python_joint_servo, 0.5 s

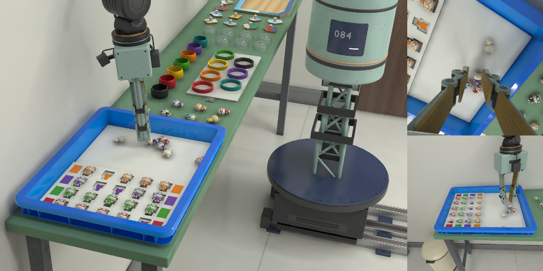R joints 28 65 64 5 54 37, 907 -442 62, -1 9 -100, -93 -37 -2, 31. Torso joints 201. Camera 2162 67 847, -83 -23 -51, -28 96 3
arm.servo_j([0.492, 1.137, 1.120, 0.093, 0.944, 0.642])
arm.gripper.move(0.031)
torso.move(0.201)

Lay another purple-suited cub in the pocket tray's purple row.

arm.servo_j([0.498, 1.147, 1.109, 0.084, 0.968, 0.663])
